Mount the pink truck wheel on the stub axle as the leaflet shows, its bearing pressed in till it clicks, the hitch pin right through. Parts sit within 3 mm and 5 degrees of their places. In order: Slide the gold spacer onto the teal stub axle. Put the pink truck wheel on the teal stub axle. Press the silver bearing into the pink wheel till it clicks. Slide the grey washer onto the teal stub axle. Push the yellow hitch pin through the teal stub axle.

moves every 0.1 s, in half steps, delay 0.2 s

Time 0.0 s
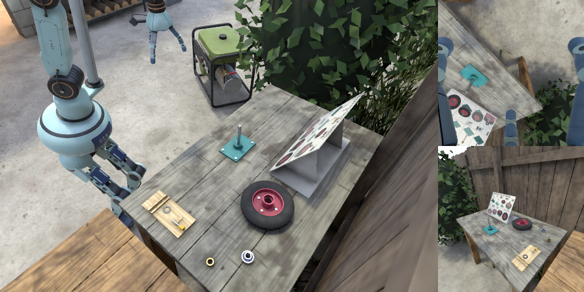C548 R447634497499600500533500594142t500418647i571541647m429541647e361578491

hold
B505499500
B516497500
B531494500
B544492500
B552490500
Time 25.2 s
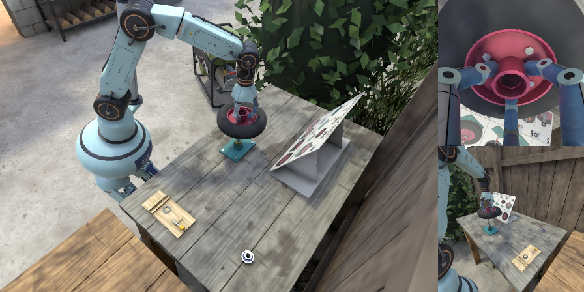C548 R525677454500600499554501584036t500474645i522514645m478513645e443587457

hold
hold
R500512500
R501528501
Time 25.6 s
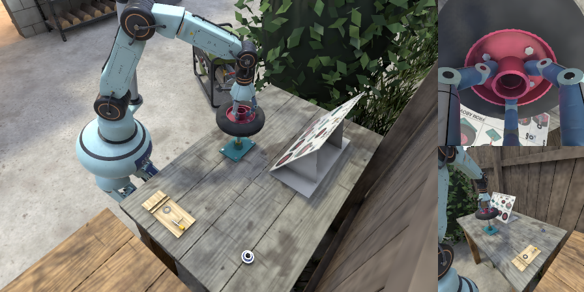C548 R524679458500600500554500584036t500474645i522514645m478513645e443587458

R501528501
R500516500
R499512499
R499514499
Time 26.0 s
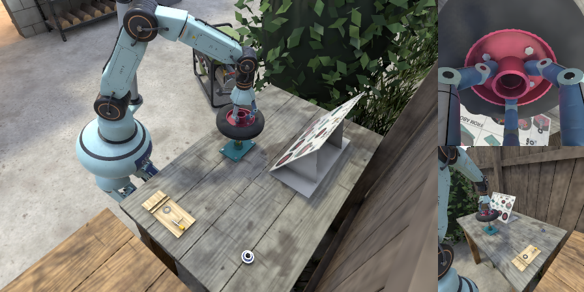C548 R525684458500600500554500584036t500474645i522514645m478513645e445588458

R499522501
R499530501
R500540500
R499552499
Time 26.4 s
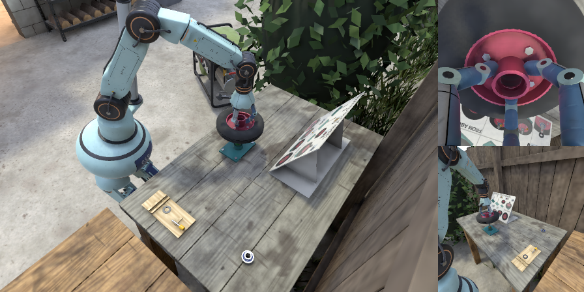C548 R525689458500600500554500584036t500474645i522514645m478513645e446589458

R499558499
R499556501
R499538501
R497520500
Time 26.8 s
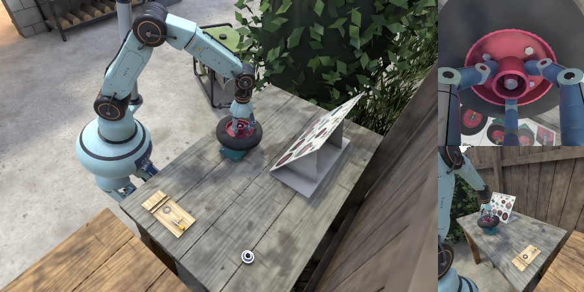C548 R525701458500600500554500584036t500474645i522514645m478513645e451592457

R499506499
R500506500t500523489i470481481m530484481
Rt500508497i489493495m511494495
Rt500499500i501501500m499500500
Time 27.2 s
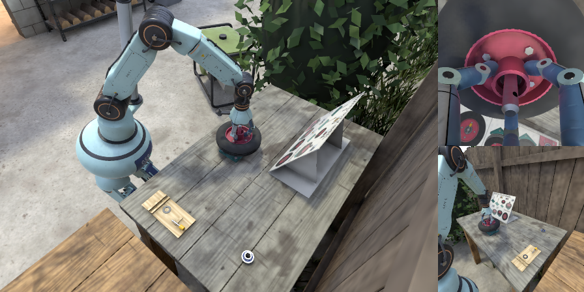C548 R525708458500600500554500584036t500474645i522514645m478513645e455594457

Rt500498500i502501500m498501500
Ri501501500
hold
hold
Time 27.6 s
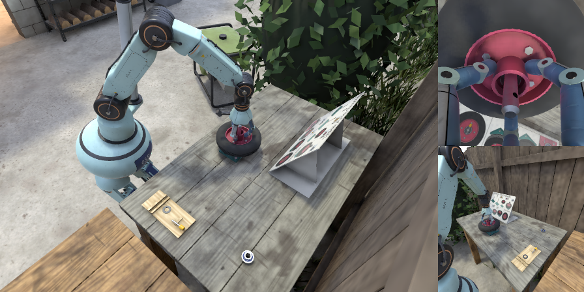C548 R525708458500600500554500584042t500471645i525515646m475514646e455595457

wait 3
Rm501500500
R500502500
Rt500501499
hold
hold
R500470500
R500438500
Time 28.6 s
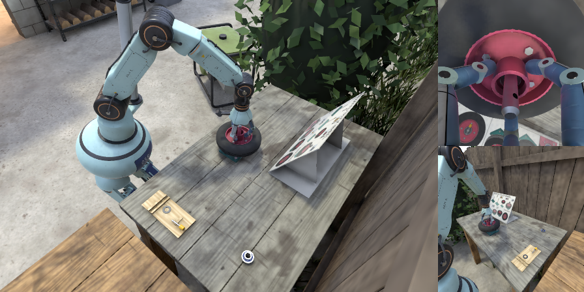C548 R525709458500600500554500584042t500471645i525515646m475515646e455595457

R499416496
R498408487t500501501i501500500m499500500
R501422459500502500500t500499501i502501500m498501500
R502438429t500497502m497501501
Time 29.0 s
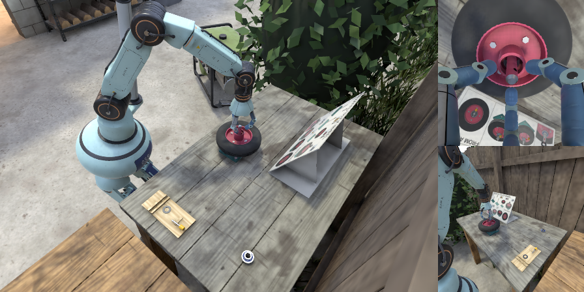C548 R524695457500600500554500584042t500471644i525515646m476515646e449591457

R503460405500504500500i502501501
R503478397
R503492391497504500500t500499500
R502500390497504500500
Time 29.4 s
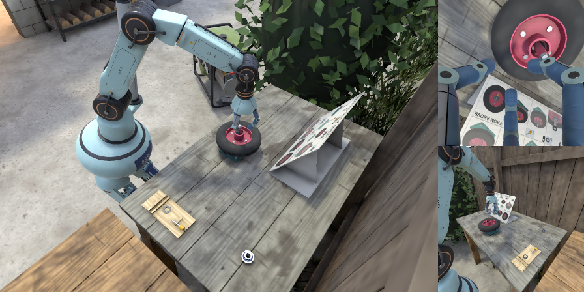C548 R525683441501600500556499583047t500469646i527516646m473516646e445588454

R502506390497504500500
R503512388497504497500
R503516391497504497500
R502518392
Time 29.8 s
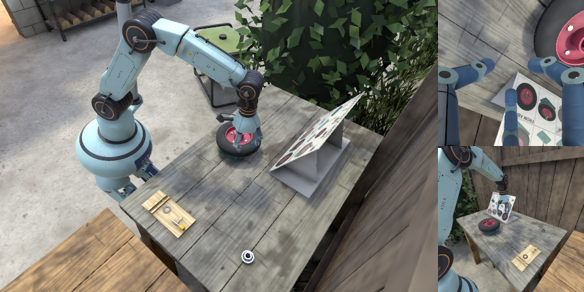C548 R526683417501600499558500581048t500468646i528516647m473516647e448591446

R503522394497504500500
R503524394
R502528392497504497500
R502530395497504497500
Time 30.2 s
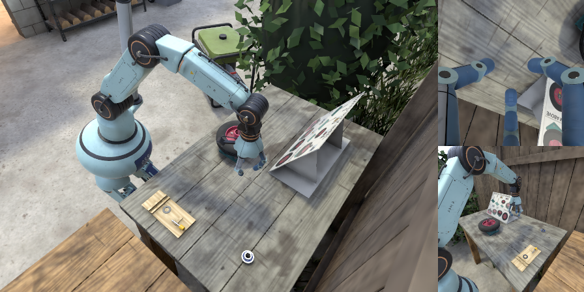C548 R526687393501600499560500580048t500468646i528516647m473516647e453598436

R502532398497504500500
R503536397497504500500
R503540397497504497500
R502544398497504497500
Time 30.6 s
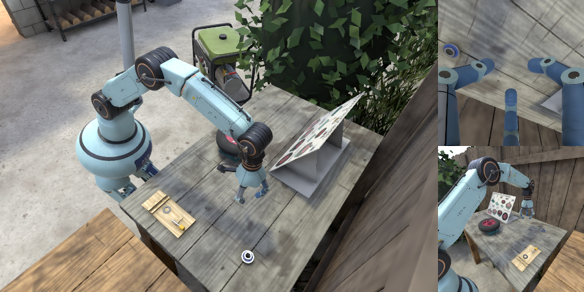C548 R527694370502600498562500578048t500468646i528516647m473516647e458608423

R502548401
R502554407499504499500
R502562415
R503566428497502497500
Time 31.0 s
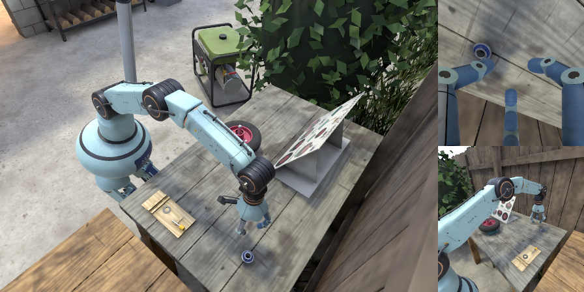C548 R528703348503600497564500577048t500468646i528516647m473516647e462626409

R502560452
R503544477
R503522491
hold
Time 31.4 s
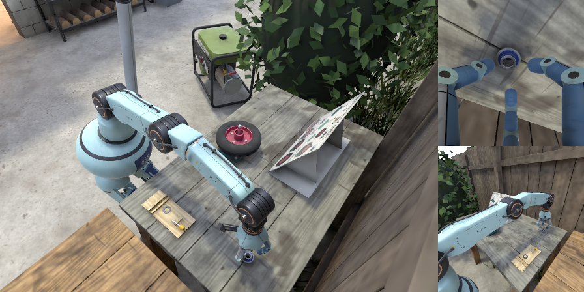C548 R528716335504600497565500576048t500468646i528516647m473516647e464649399

hold
R500500500
hold
hold
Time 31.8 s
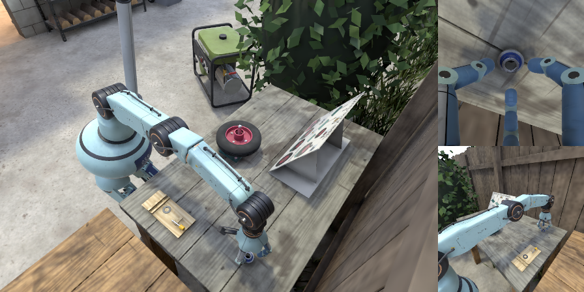C548 R528718334504600496565500576048t500468646i528516647m473516647e465652398

R499508499503500503500t500505500i495497500m504498500
R494518500506500506500t500510500e501584487
R493526501t500504500i495497500m504498500e501560490
R497524500t500505500i495497500m504497500e500520497
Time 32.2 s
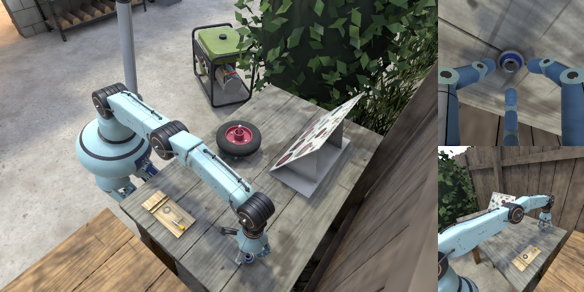C548 R528719334502600498565500576043t500471646i526515647m474515647e465656397

R499520501i496497500m504497500e500512500
R501514499t500502500i498498499m502499499e500514500
R500514500t500506498i492495497m507496497e503516497
R500508500t500502499i496498498m503498499e501510499
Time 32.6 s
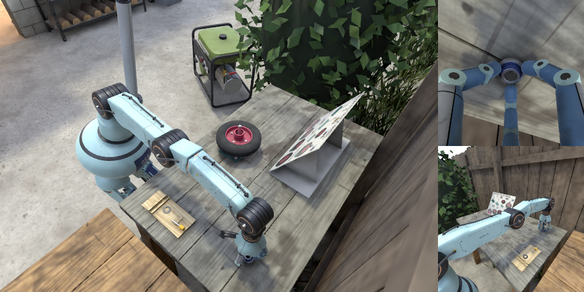C548 R527724334502600499565500576030t500477646i520512647m479512647e465664396

Rt500505498i493496497m507496498e501508499
Ri492496497m508496498
Rt500505499i492495497m509496497
Rt500505498i491495496m510495496
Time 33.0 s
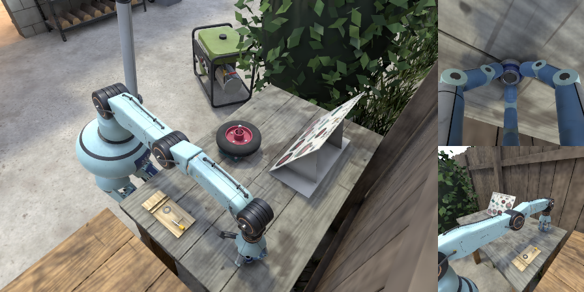C548 R527724334502600499565500576026t500480645i518510645m480511646e465666396

Rt500506498i490494496m511495496
Rt500507497i489494495m512494495
Rt500508497i488493495m513493494
Rt500509496i487493494m514493493
Rt500510496i485492493m515492493
Rm516491492
R499502499
R499478501e501464501
R501448507e500434508
R500432523
R499432535500502500500
R498432548
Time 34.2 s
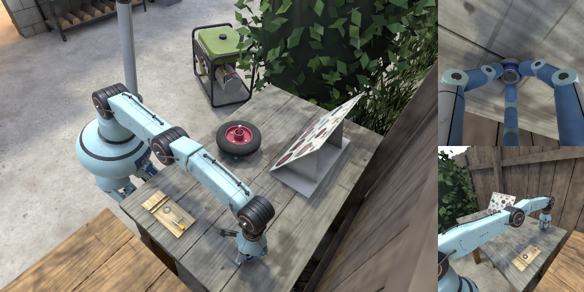C548 R527719335501600499566500576025t500480646i519509646m481511646e465660397

R499434564
R498436582501502501500
R498442593501504501500
R500450598501504501500
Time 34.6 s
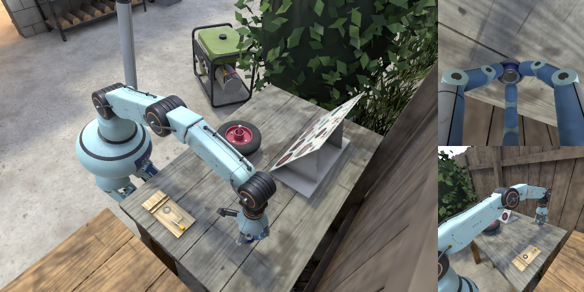C548 R527705345502600499566500575025t500480646i519509646m481511646e463633405

R498456599501504501500
R498462599
R498466602501502501500
R498470605501504501500
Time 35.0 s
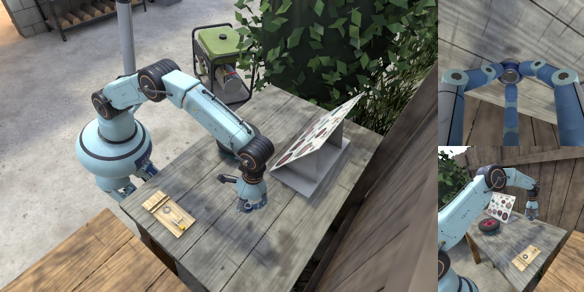C548 R526694366501600499568500573025t500480646i519509646m482511646e459612419

R498474605501504501500
R500476603503504500500
R500478606503504500500
R500482606501504501500
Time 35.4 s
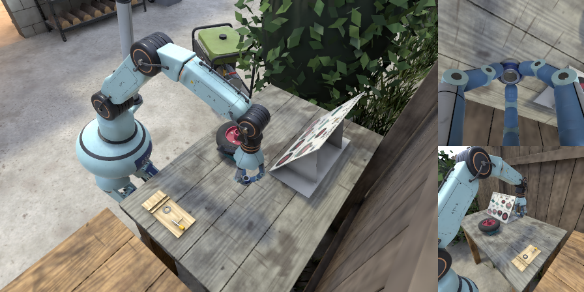C548 R526687389501600498570501571025t500480646i519509646m482511646e454600432

R498484608
R497486606501502501500
R498488605503504500500
R498492608503504500500
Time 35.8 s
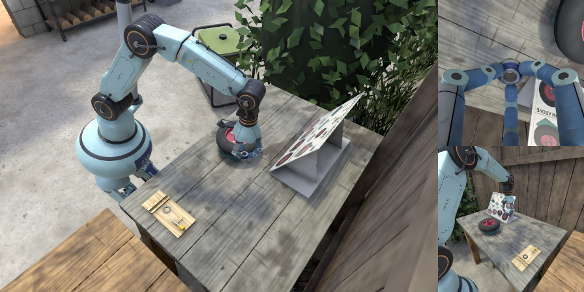C548 R525683412501600498572501569025t500480646i519509646m482511646e449593443

R500496606501504501500
R500498609503504503500
R498502605
R498510596503502500500
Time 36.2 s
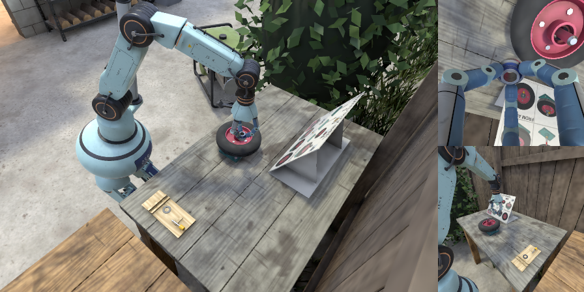C548 R525681436501600499574501567025t500480646i519509646m482511646e445589452

R498516571
R499518544
R502512518
R500504506
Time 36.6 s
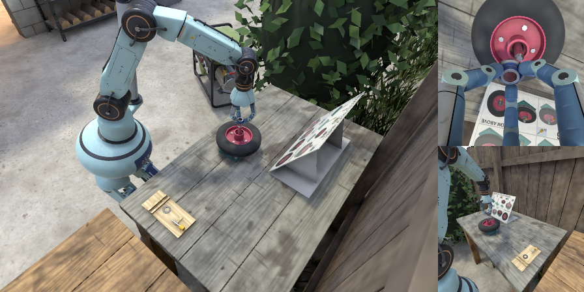C548 R524683456500600499575501566025t500480646i519509646m482511646e444588457

hold
hold
R501512499
R503524497500502500500
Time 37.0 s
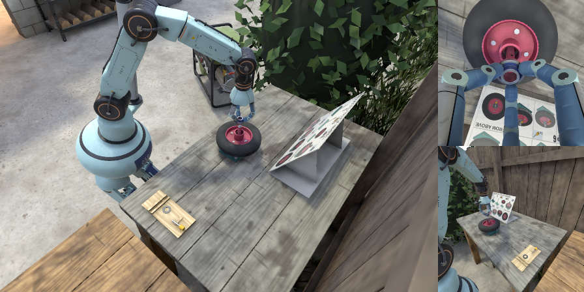C548 R524685458500600500575500566025t500480646i519509646m482511646e444588458

R503526497
R501522499
R500518500
R500520500
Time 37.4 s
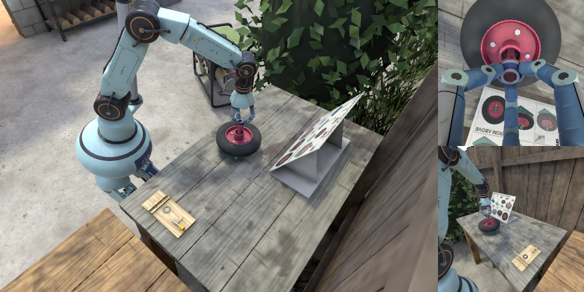C548 R524689458500600500576500565025t500480646i519509646m482511646e446589458

R500526500
R500530500
R499530501
R499528499
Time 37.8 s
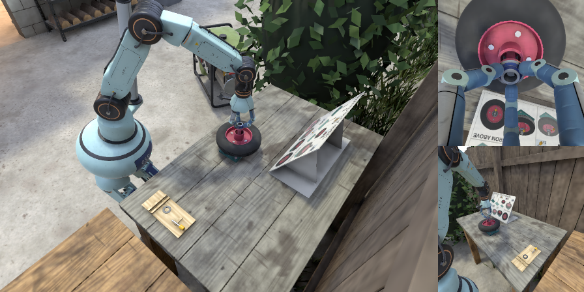C548 R525693458500600500576500565025t500480646i519509646m482511646e448590457

R499526499
R500522500
R500518500
R497520500
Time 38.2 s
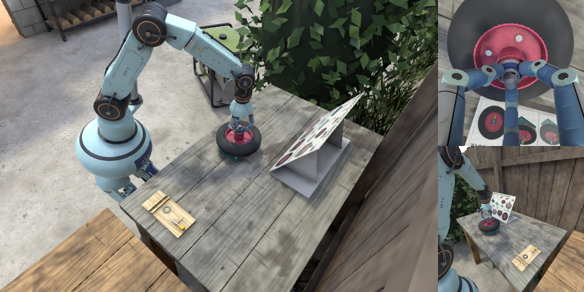C548 R525700458500600500576500565025t500481646i519509646m482511646e451592457

R499526499
R500530500
hold
hold
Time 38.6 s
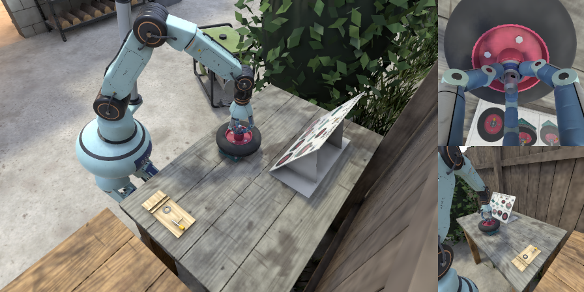C548 R525701458501600500576499565025t500481645i519509646m482511646e451592457

R500518500
R500506500
R499494499
R497486500
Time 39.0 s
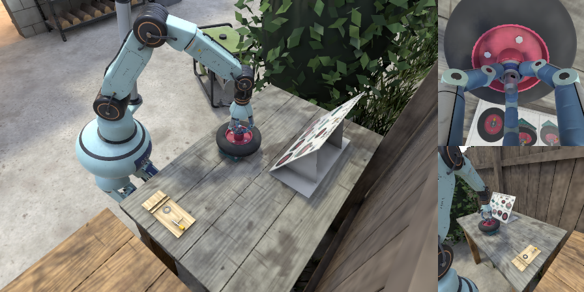C548 R525701458500600500576500565025t500481645i519509645m482511646e451592457

R499486501
R500486500
Rt500507497i491495496m509495496
Ri490494495m510494495
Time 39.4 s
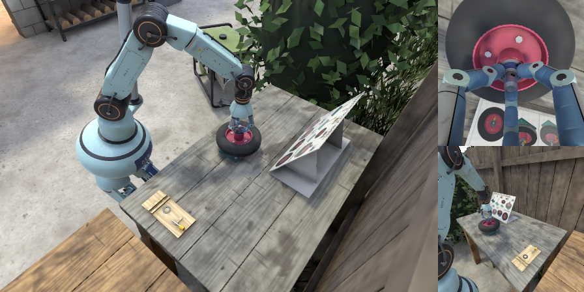C548 R525700458500600500576500565013t500485644i512507643m487507643e451592457

Ri490495495
Rt500496502i499500500m501500500
Rt500476508i519512507m481511507
Rt500449507i546527507m455526507
Rt500447502i549528503m452528503
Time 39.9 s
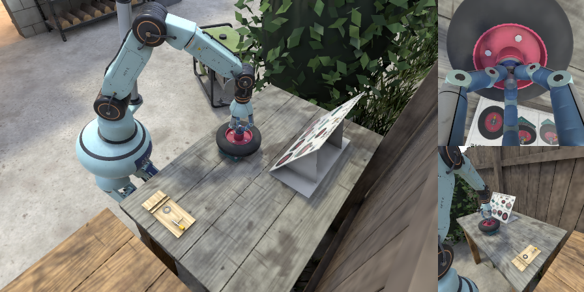C548 R525699458500600500576500565012t500485644i512506644m487507644e450592457

Rt500462496m466520497
Rt500479495i522512494m479512494
Ri512507496
Rt500495498
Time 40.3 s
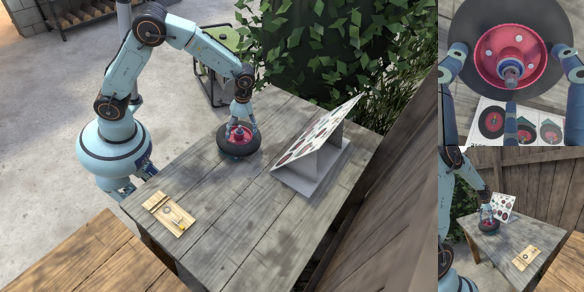C548 R524699458500600500576500565123t500428650i559534651m440535651e450592457

hold
Rt500504500i497498500m503498500
R494488494t500513500i490494500m510494500
R487472485m510494500
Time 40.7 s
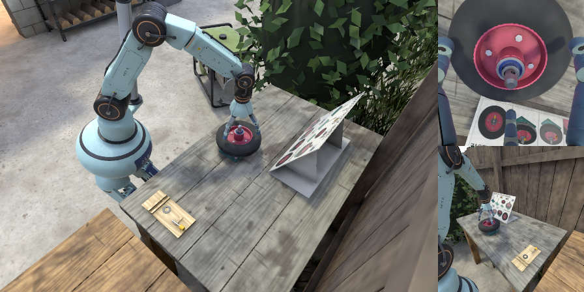C548 R524699458500600500576500565142t500418647i571541647m430541647e450592457

R470470465500504500500t500509499i492495499m509495499
R451480444500506500500t500506499i491495499m509495499
R438490431500508500500t500505500i491495500m510495500
R436496426500508500500t500505500i490494500m511494500
